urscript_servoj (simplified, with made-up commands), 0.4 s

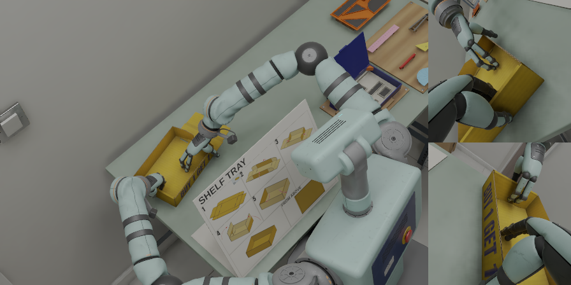R joints 118 46 -108 89 129 -39 8, 571 -19 869, -13 -3 -99, 54 84 -9, 81, tips 12 -12 103, 18 90 104, 3 91 105. L joints 79 52 -49 77 124 -83 -30, 621 144 874, 14 1 -99, -6 100 0, 14, tips 13 -34 105, 18 -61 106, 4 -61 106. Torso joints 150. Base. Camera -54 661 2340, 36 -43 -83, -82 -57 -6
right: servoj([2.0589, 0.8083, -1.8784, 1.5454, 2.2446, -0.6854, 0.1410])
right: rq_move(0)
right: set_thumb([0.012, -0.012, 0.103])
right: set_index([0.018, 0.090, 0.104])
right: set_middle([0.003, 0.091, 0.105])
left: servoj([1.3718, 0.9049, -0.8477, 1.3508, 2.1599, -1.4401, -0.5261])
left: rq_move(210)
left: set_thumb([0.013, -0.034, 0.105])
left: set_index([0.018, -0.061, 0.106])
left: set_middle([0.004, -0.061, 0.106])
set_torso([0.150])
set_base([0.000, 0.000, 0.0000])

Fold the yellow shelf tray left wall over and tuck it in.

right: servoj([2.0489, 0.7878, -1.8830, 1.5199, 2.2724, -0.7275, 0.1394])
right: rq_move(19)
right: set_thumb([0.013, -0.011, 0.104])
right: set_middle([0.003, 0.084, 0.108])
left: servoj([1.3747, 0.9014, -0.8494, 1.3433, 2.1600, -1.4431, -0.5276])
left: rq_move(255)
left: set_thumb([0.017, -0.064, 0.087])
left: set_index([0.017, -0.038, 0.097])
left: set_middle([0.004, -0.047, 0.100])
set_torso([0.149])
set_base([0.000, 0.000, 0.0002])
